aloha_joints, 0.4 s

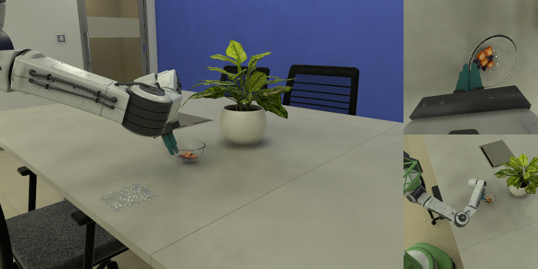R joints 97 70 -88 103 -128 90 -20, 684 -363 50, 14 -30 -94, 39 -86 33, 5. Torso joints 335. Camera -374 -488 401, 96 3 -27, 2 -100 -1
[1.690, 1.217, -1.538, 1.803, -2.228, 1.562, -0.357, 0.06, 0.335]

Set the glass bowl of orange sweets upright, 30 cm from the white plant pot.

[1.686, 1.208, -1.551, 1.799, -2.245, 1.550, -0.349, 0.06, 0.335]
